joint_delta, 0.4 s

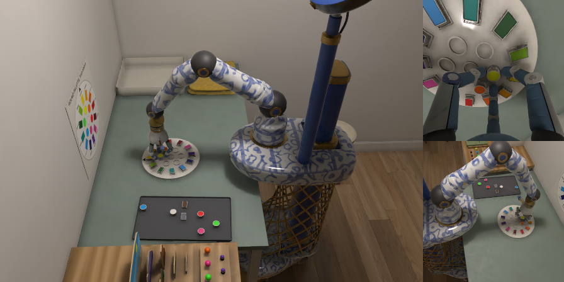R joints -6 48 -14 100 19 34 -5, 538 -39 39, 1 0 -100, 97 -24 0, 34, tips 0 -25 147, 22 13 147, -21 12 147. Torso joints 575. Base. Camera 347 1234 1262, -3 -74 -67, -100 4 0

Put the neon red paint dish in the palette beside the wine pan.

R433439490568495493552499t500500500i501500500m500500500 B500500500
